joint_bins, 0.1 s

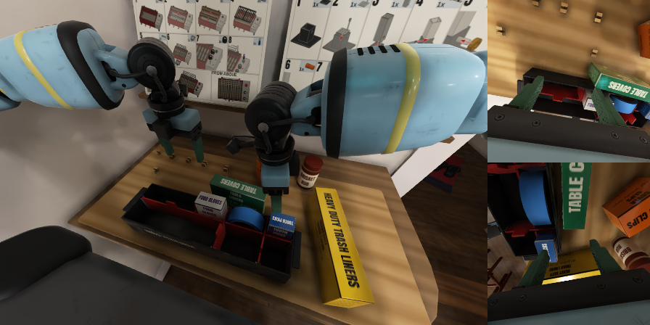R joints 144 3 -108 94 -67 82 -15, 438 18 156, 3 -16 -99, 99 17 0, 69. L joints 145 55 -106 112 -74 90 55, 461 271 196, 0 0 -100, 0 -100 0, 82. Torso joints 391. Base. Camera 198 24 478, 68 22 -70, 30 -95 0

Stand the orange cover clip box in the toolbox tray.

120 124 131 106 125 129 96 252 128 128 128 128 128 128 128 190 128 128 128 128
